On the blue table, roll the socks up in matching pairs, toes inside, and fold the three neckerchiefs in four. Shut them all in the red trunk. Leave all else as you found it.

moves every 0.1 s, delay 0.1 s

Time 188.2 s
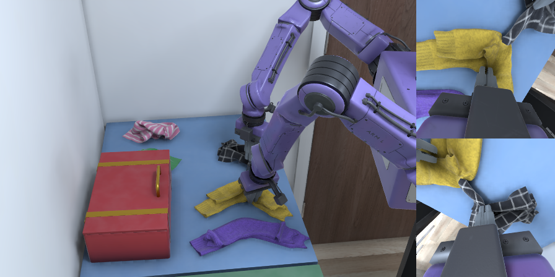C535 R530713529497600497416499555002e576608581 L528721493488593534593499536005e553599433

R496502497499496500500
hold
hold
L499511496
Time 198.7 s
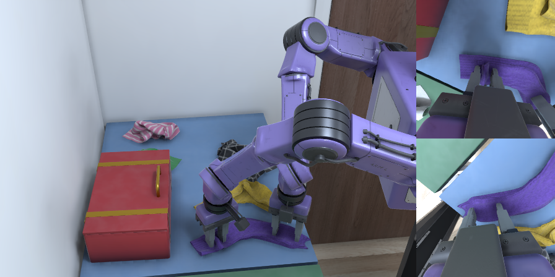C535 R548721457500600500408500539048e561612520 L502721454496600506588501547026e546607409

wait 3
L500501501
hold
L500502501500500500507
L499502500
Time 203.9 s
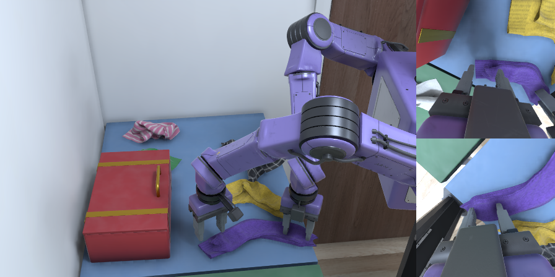C535 R556722459500600500408500539048e563608518 L498712452497600506588500547051e548603406

hold
hold
R501482501e497497515
R501465504e499489525
R499460517e501482536
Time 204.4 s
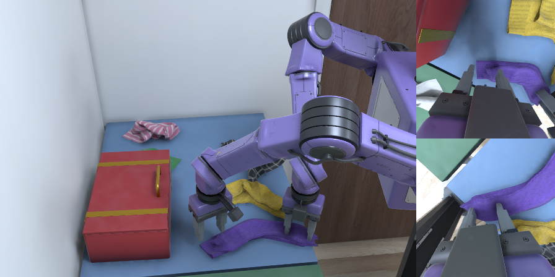C535 R557720459500600500408500539048e563607521 L498712452497600506588500547051e548603406

R497467534e507475539
R495476547 L501500501
R495481553
R494483555
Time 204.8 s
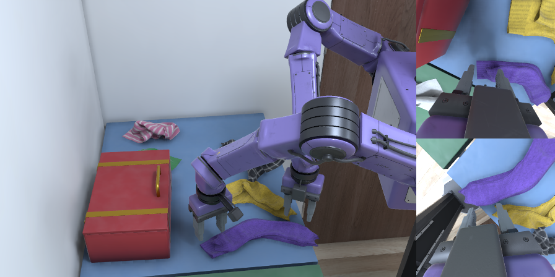C535 R556709469500600500408500539048e565599534 L498712452497600506588500547051e548603406

R495483555 L500500500
R495484556e515488553
R495483556e518491554
R495484556e521493555
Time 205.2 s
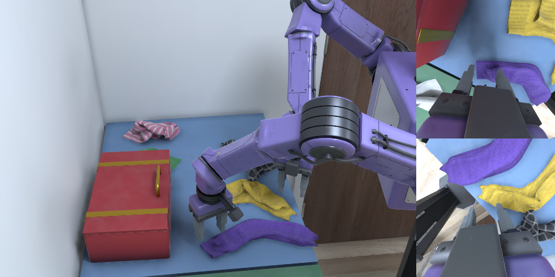C535 R554704484500600500408500539048e568595547 L498712452497600506588500547051e548603406

R494483556e525495554
R494483556e528497553
R495484553e529499549
R497489539e522500534
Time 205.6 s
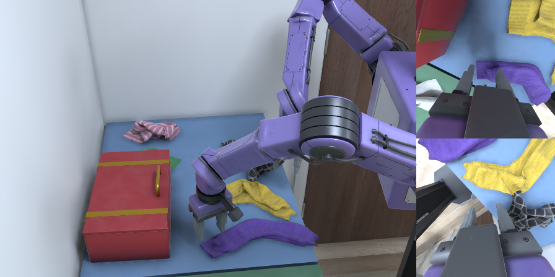C535 R552698504500600500408500539048e578593569 L498712452497600506588500547051e548603406

Re513501518
hold
hold
hold
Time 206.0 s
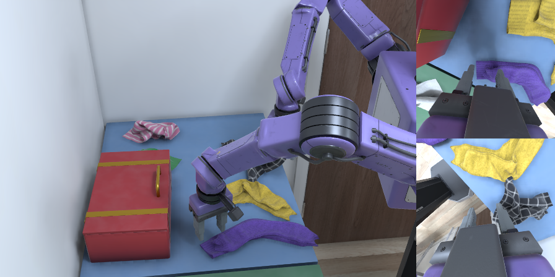C535 R552696511500600500408500539048e582594573 L498712452497600506588500547051e548603406

hold
hold
Re498498499 L500501500e498500499
Le497499500
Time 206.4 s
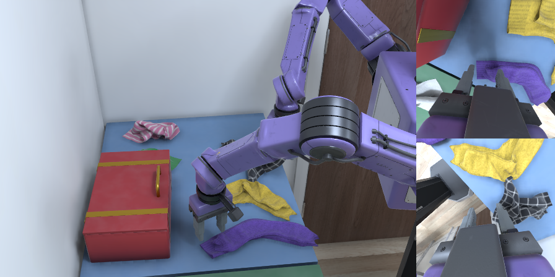C535 R552696511500600500408500539048e581593573 L498712452497600506588500547051e548603406

R500501500e494493497 Le496496502
Re492491496 Le495494503
R500501500e489489495 Le494493504
Re488487494 Le493491505
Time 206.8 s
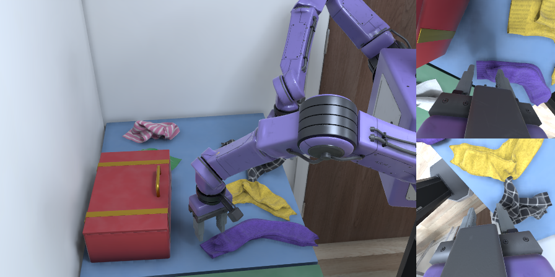C535 R551696511500600500408500539048e579591572 L498712452497600506588500547051e547602407

Re486486493 Le492490506
Re485485492 Le492490506
Re485484491 Le492490507
Re485484491 Le492490507
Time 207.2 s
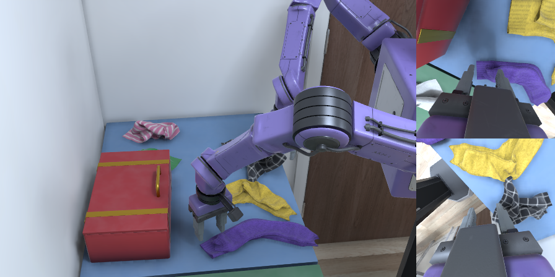C535 R551696511500600500408500539048e576587570 L498712452497600506588500547051e545600408

Re485485491 Le492490507
Re485485491 Le493490507
Re485486491 Le493491507
Re487487491 Le494492506
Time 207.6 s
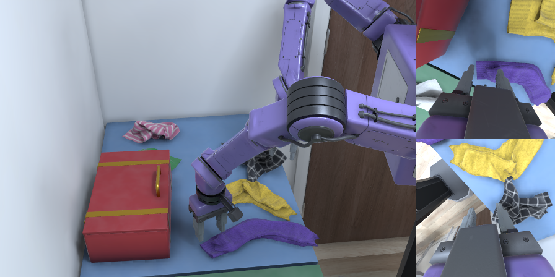C535 R551697511500600500408500539048e570581567 L498712452497600506588500547051e542596411

R500499500e488489492 Le495493506
Re490490493 L500499500e496494505
Re491492494 Le496494504
hold
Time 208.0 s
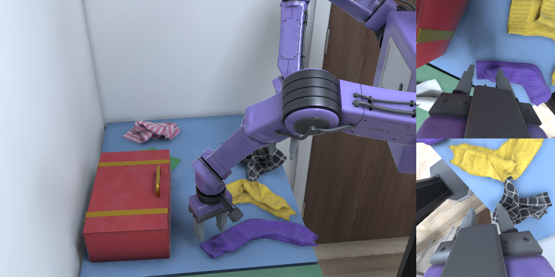C535 R551696511500600500408500539048e566578564 L498712452497600506588500547051e541594412

R500499500e495495497 Le498497502
hold
hold
hold
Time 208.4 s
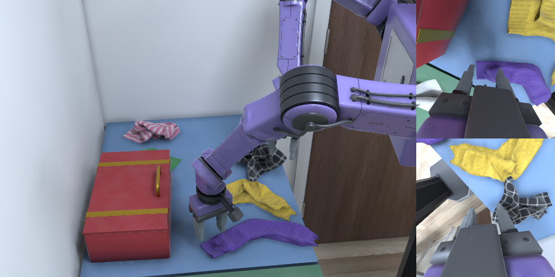C535 R551696511500600500408500539048e565577563 L498712452497600506588500547051e540593413

hold
L517495501499505502500
L535492502498511505497
L550489503497515507500
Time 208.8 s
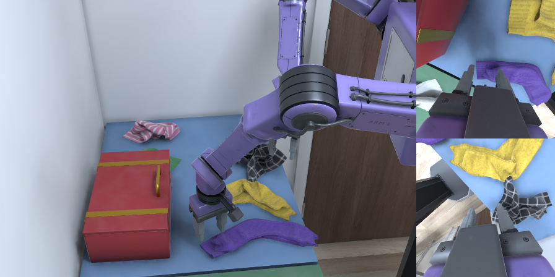C535 R551696511500600500408500539048e565577563 L499712452497600506589500546051e540592413

L556488503496517507500
L557487502496517507500
L554488501496517506500
L540492499497512504500e526474550
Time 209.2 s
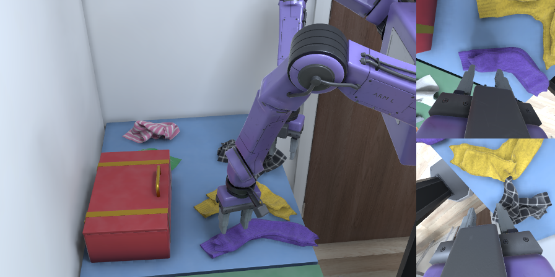C535 R551696511500600500408500539048e565577563 L517708454488599504596510527048e548575431

Le513488522
Le500497494
Le491502476
Le487506465
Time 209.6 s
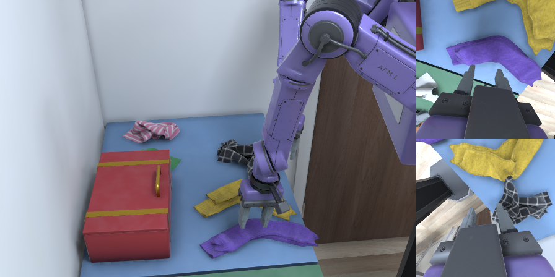C535 R552696511500600500408500539048e565577564 L525706453486599502597514519048e551572435

L500500500e485509457
L510497501500503502500e493503471
L527493501498509504500e501494488
L543490502497514506500e506490496
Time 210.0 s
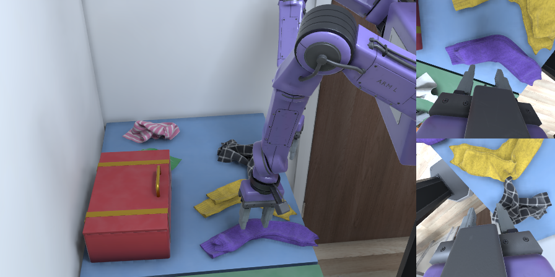C535 R551696511500600500408500539048e565577564 L527706453485599503597514518048e548573425

L553488504497516507500e504491494
L556488504497517508500
L556488504497517508500
L550495501498516510500
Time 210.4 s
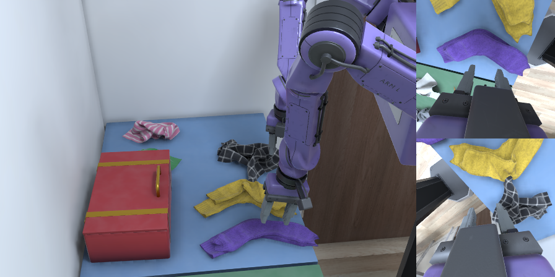C535 R551696511500600500408500539048e565577564 L543703454478598502598522500048e549571423

L542507499500513514500
L535516497502510518500
L531522497504509520500
L530523497504509520500
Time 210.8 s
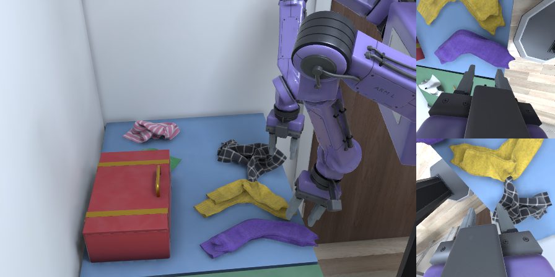C535 R551696511500600500408500539048e565577563 L556705453464593505592536486048e544582427

L530523498505509520500
L525527499504507517500
L517535500
L508534501
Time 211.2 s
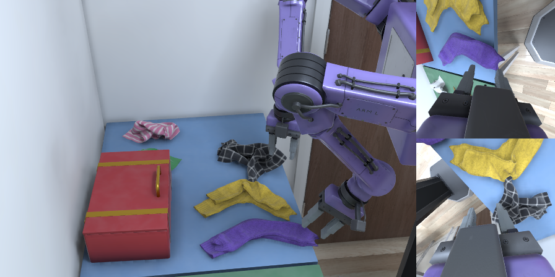C535 R551696511500600500408500539048e565577563 L565713452447584512581555481048e541605436

hold
L500511500
hold
hold
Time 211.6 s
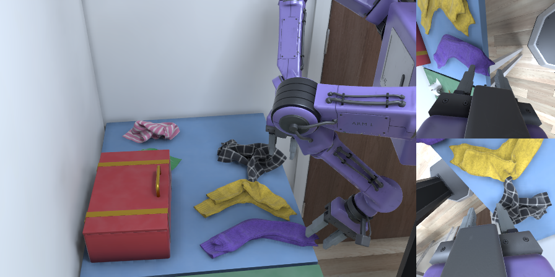C535 R551696511500600500408500539048e565577563 L566720453444582514579557480048e542612438

hold
hold
L500502499
L500504499
L500506499
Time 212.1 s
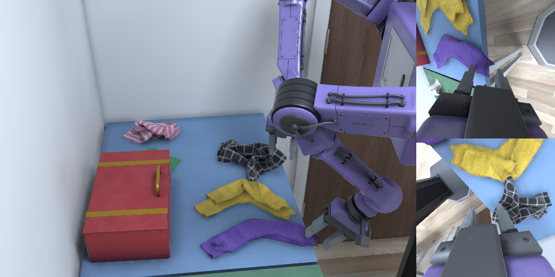C535 R551696511500600500408500539048e565577563 L566721452444582514580557480048e542613438

L500507499
L499507499
L499506499
hold
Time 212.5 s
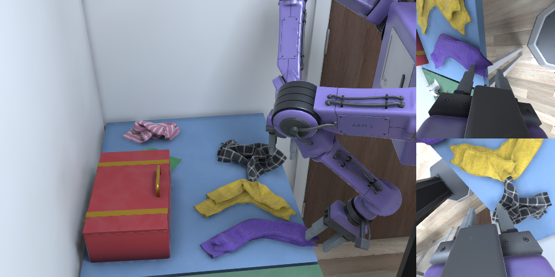C535 R551696511500600500408500539048e565577563 L566723452444582514580557480048e542614438

L500502499
hold
hold
L500500500500500500490
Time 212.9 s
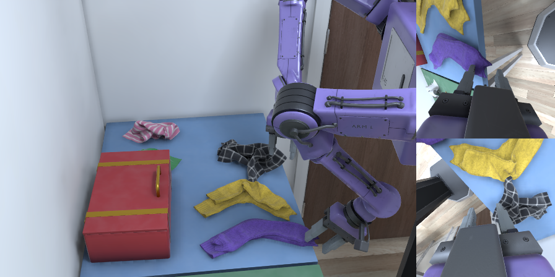C535 R551696511500600500408500539048e565577563 L566724452444582514580557480048e542615438

L499499500
L498498501500500500492
L496497501
L496497501500500500492
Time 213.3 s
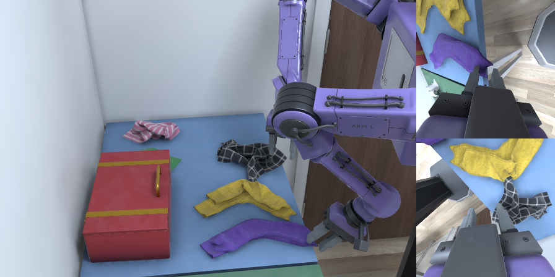C535 R551696511500600500408500539048e565577563 L565723452444582514579557480030e542614438

L495497501
L495496501500500500492
L495496502
L495496502500500500494
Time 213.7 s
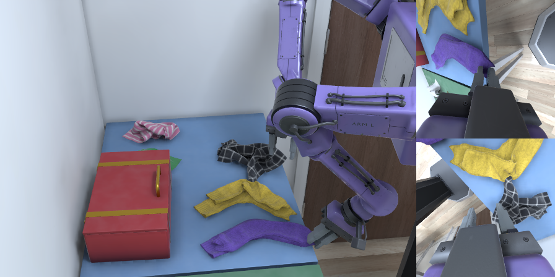C535 R551696511500600500408500539048e565577563 L564722452444582514580557480014e542612438

L495497502
L495497501
L496497501
hold
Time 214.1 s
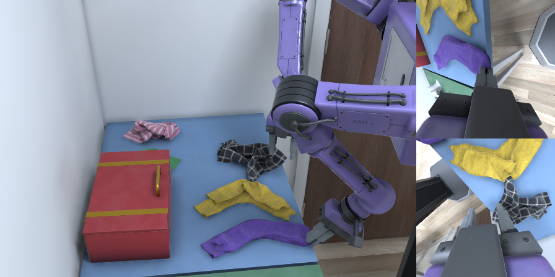C535 R551696511500600500408500539048e565577563 L562721453444582513580557480005e542610438

L499499500
L500500500500500500495
hold
L500500500
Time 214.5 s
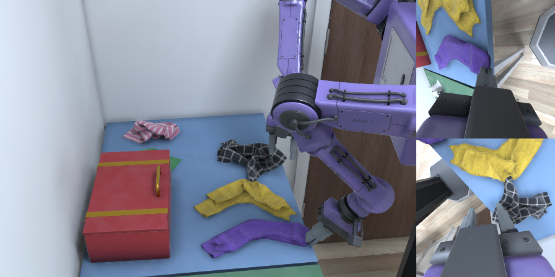C535 R551696511500600500408500539048e565577563 L562721453444582514580557480003e542609438

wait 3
Le496506485
Le493514467
Le491518454
Le493521448
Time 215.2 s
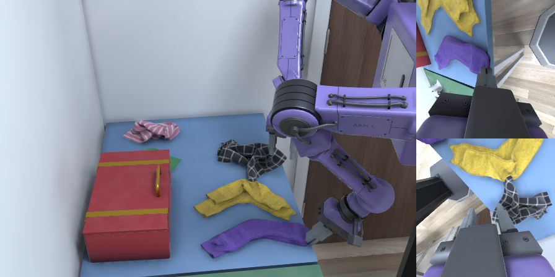C535 R551696511500600500408500539048e565577564 L562721453444582513580557480003e540612430

Le496522446
Le499521449
L499496500499500495500e499501463
L498493500497500489500e498480476
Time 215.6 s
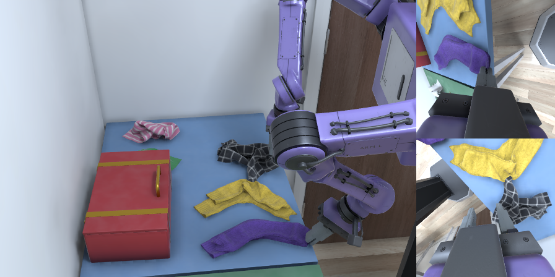C535 R551696511500600500408500539048e565577564 L562721453445583513580556480003e539618415

L497489500496500483500e497459488
L497488501495500480500e499452493
L498487501495500479500
L498486501495500479500
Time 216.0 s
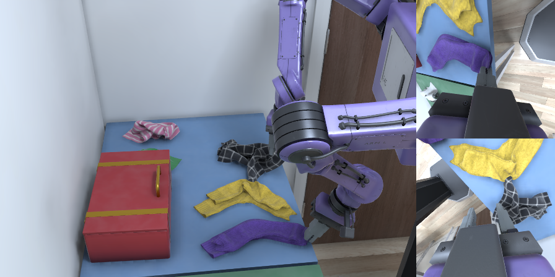C535 R551696511500600500408500539048e565577563 L561717453462592509589539478003e539605411

L498488501495500479500
L496491501495500478500
L495494502495500477500
L493495503495500477500
